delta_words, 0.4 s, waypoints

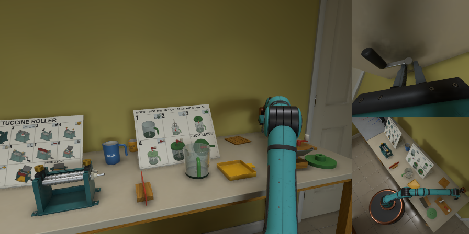R 582 431 1363, 3 87 50, -100 0 6, 19. Base. Camera 472, -1 23 97, 100 3 0

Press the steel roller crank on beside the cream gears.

R left 5 up 11 near 4 tipaway 0 close 19 B500500500
